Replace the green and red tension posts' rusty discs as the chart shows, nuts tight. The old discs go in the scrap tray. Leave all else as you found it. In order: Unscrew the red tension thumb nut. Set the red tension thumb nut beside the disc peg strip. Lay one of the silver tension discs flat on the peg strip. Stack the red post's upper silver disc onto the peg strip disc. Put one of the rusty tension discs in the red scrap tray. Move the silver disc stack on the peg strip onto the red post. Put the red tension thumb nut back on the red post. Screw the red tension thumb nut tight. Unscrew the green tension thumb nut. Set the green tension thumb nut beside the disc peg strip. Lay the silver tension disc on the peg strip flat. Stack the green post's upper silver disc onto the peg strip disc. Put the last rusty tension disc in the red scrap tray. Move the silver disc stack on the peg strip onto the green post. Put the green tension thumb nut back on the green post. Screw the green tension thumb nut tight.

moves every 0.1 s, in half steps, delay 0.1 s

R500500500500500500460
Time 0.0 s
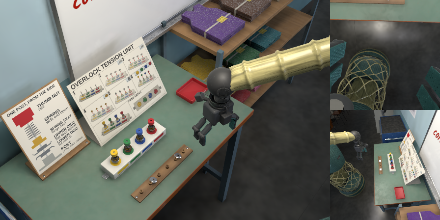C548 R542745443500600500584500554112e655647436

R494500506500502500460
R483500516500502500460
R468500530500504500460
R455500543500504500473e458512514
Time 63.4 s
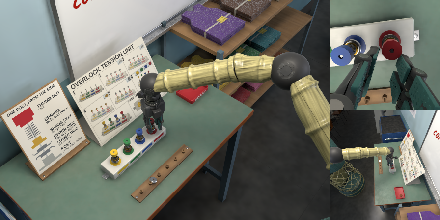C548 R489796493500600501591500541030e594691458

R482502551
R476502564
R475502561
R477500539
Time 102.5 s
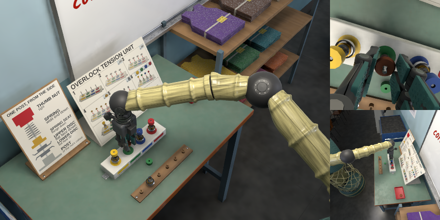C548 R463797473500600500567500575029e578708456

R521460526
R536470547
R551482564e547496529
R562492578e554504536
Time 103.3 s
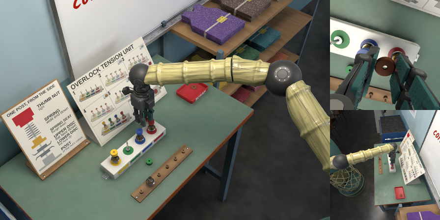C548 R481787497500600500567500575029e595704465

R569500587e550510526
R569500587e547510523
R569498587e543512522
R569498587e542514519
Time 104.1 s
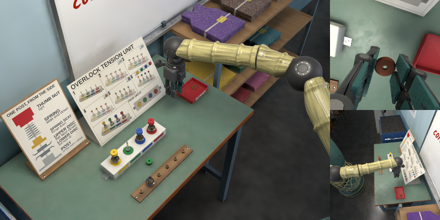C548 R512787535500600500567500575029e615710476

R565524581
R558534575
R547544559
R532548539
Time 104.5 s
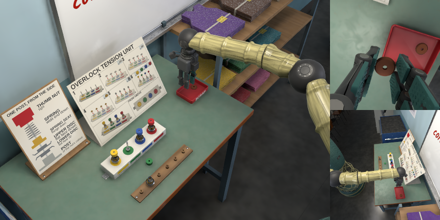C548 R526792553500600499567500575029e619717479

R515542519
R505530506
R501514498
hold
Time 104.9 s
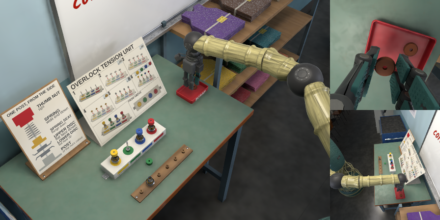C548 R531801559500600500567500575029e620722480

R500498500
hold
R498502499
R498510499e501512503
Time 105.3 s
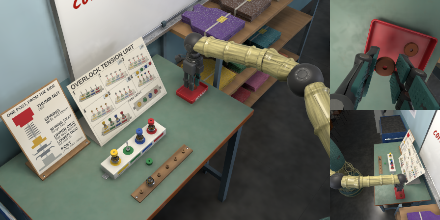C548 R531802559500600500567500575029e620722480

R498520499
R498536499
R498546499
R499550497500498500500
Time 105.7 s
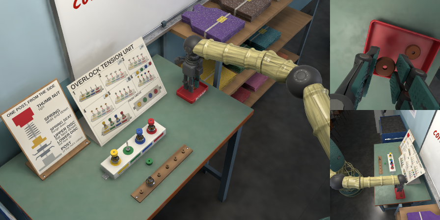C548 R531806559500600500567500575029e620725481

R498546499
R500534500
R501522498500500500510
R499508497500500500508
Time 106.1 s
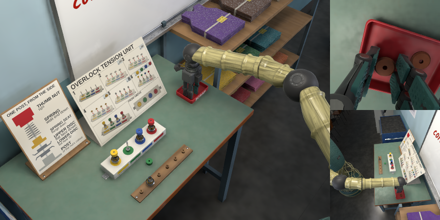C548 R531816559500600500566500575029e618730481

hold
R500498500
hold
hold
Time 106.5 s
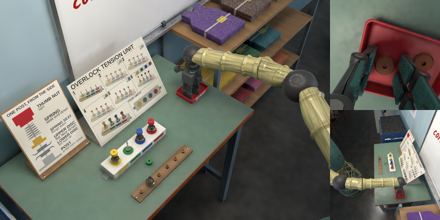C548 R531818559500600500566500575037e618730482

hold
R499486497e504498501
R499468497e508492500
R499448497
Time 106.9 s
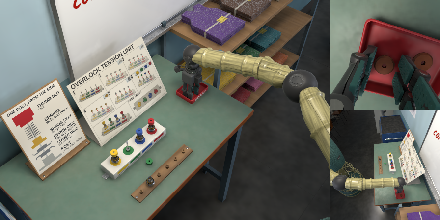C548 R531817559500600500566500575037e619730482

R499434491
R490424472
R482420450500500500505
R474430429e520442490
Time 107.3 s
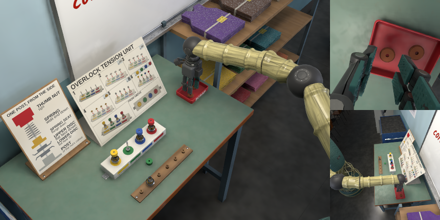C548 R530803556500600500566500575037e621722481

R468446415e520450490
R465462405
R463470403
R463476398e502460486
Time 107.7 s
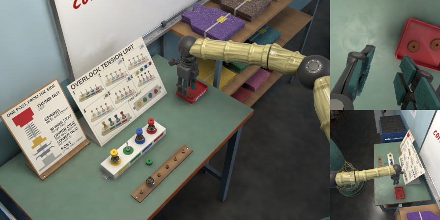C548 R523791539500600501566499575042e625710478

R461482398e498468487
R461490398e492470487
R461494398e488472486
R459496395e484474484
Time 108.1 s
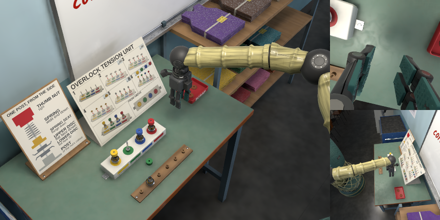C548 R515787517500600501566499575042e625701475

R459496395e478476483
R461498398e476478482
R463500398e472478481
R461500398e469478480
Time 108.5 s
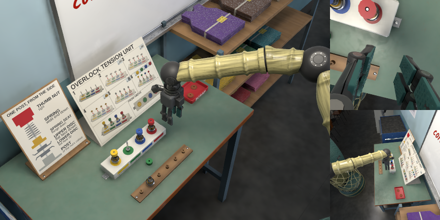C548 R506786494500600501566499575042e620696471

R461500398e464480480
R461502398e463482478
R463506398e459484477
R463512398e455488476
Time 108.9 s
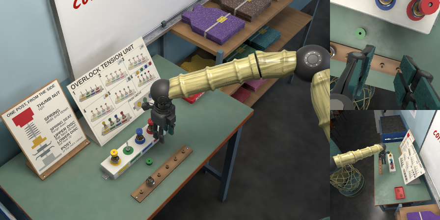C548 R498787472500600500566500575042e612691466

R462516400e451490474
R465528405498502499500e449498476
R468536415e450504478
R475546433e457512484
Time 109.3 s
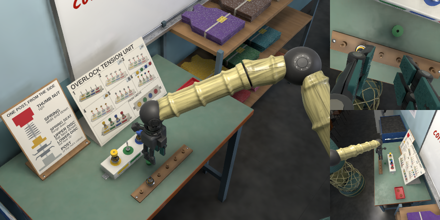C548 R490790450501600500567499575042e601688460

R485548455e467516492
R493542477499500502500e479518500
R496530492
R499516497
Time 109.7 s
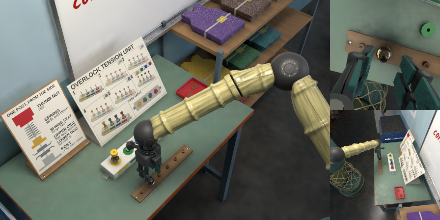C548 R486800439500600500567500575042e593691458

hold
hold
hold
R501514503
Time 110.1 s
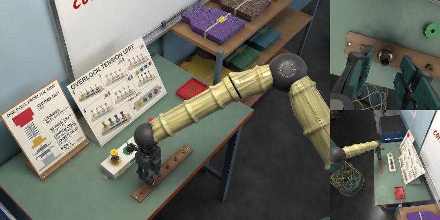C548 R486802439500600500567500575042e593692458

R501530503
R500544500
R498550499e486526506
R500542500e489526507
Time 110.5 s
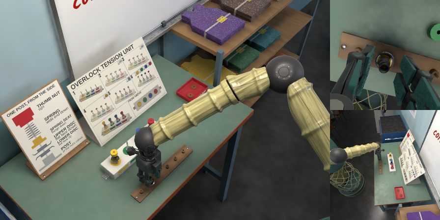C548 R486810439500600500567500575042e591695458

R500530500e492516504
R501514498e496506501
hold
hold
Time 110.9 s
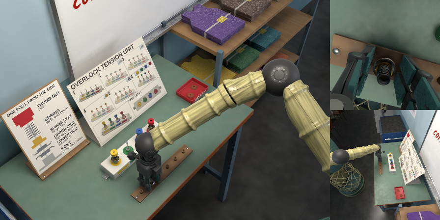C548 R486815439500600500567500575042e589699459

R500500500500500500484
R500500500
hold
hold
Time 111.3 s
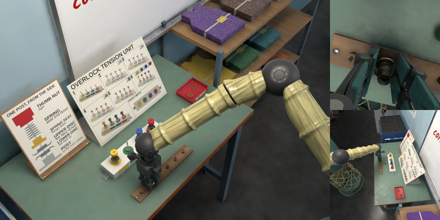C548 R486815439500600500567500575030e589699459

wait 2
R500486500
R500474500
R500466500
R500464500e511486499
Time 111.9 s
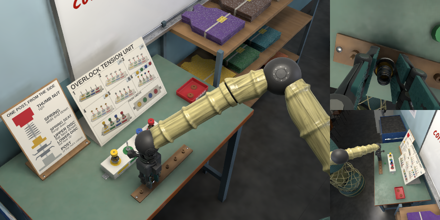C548 R486812439500600500567500575030e590697459

R496454505e513484498
R491442514e512480495
R478430529e508484496
R466428548e501492496
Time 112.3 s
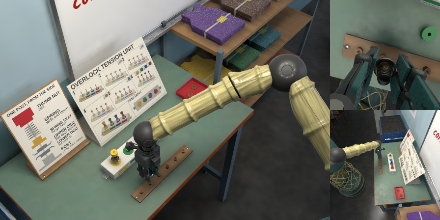C548 R484800442500600500567500575030e593693458

R454442567e488510498
R446458579e473524498
R442474585e464532495
R443486583e458538493
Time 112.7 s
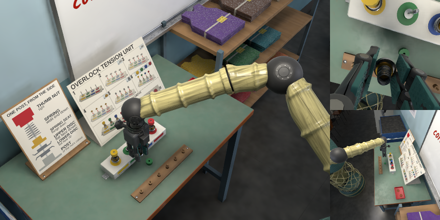C548 R474789457500600499567500575030e590695458

R450496572e458538493
R459502558e464534493
R474512538
R485518521
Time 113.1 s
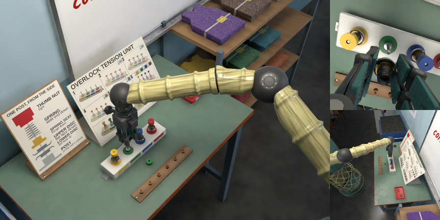C548 R464788472500600499567501574030e581703457

R493512508
hold
hold
hold
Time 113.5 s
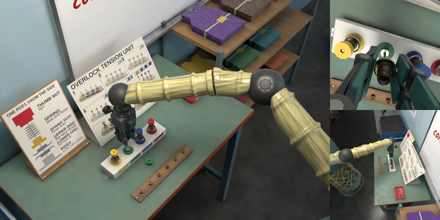C548 R463790473500600500567500575030e579706456

hold
R500510500
R500520500
R500522500
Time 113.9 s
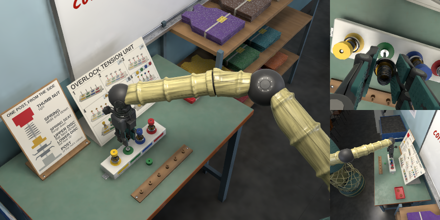C548 R463792473500600500567500575030e579706456

R500518500
R501514498
R501510498
R500512500
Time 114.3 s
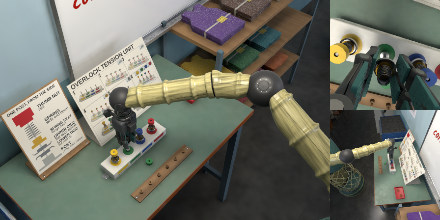C548 R463795473500600500567500575030e578708457

R500510500
R500510500
R500508500
R500506500
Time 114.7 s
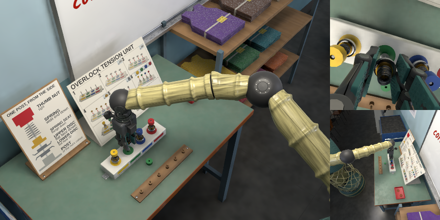C548 R463798473500600500567500575030e578709457

hold
hold
R500512500e501510504
R500522500e500516506
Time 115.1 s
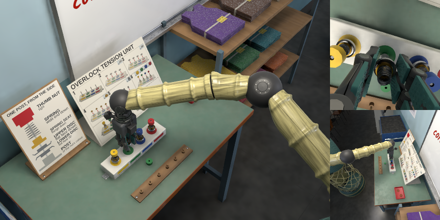C548 R463798473500600500567500575030e578709457

R500536500e496520505
R500540500e495518503
R500530500e497516503
R500518500500500500513
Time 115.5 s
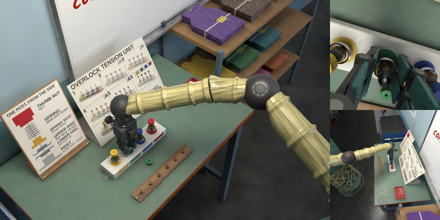C548 R463805473500600500567500575029e577713458

R500508500
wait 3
R500500500
hold
hold
R500486500
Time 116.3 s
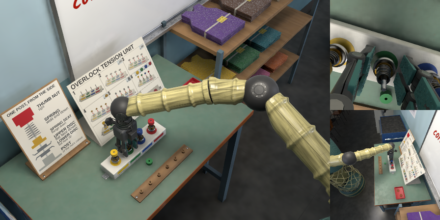C548 R463807474500600500567500575043e577714458

R500470500
R501450498
R503438499
R503436499e510470495
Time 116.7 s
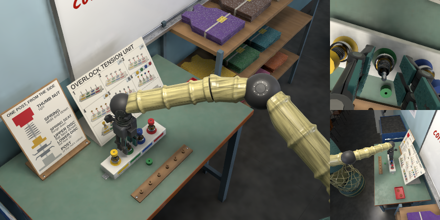C548 R463801474500600500567500575043e578711457

R508440496e515472498
R524458489500500500500e529470507
R544476480
R565494472
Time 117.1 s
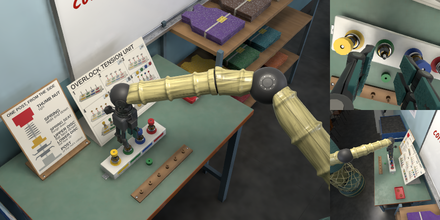C548 R465789472500600500567500574043e582704457

R577510469
R570532471e555484524
R554550475e539502523
R532562485e516518517
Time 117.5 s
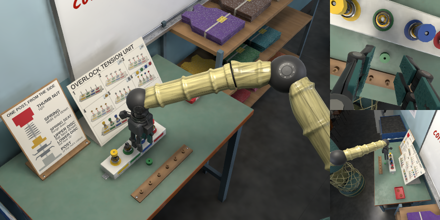C548 R480791466499600501567500574043e595696461

R513562493e499524510
R503550497e492522506
R501532498e492514504
R500514500e497508503
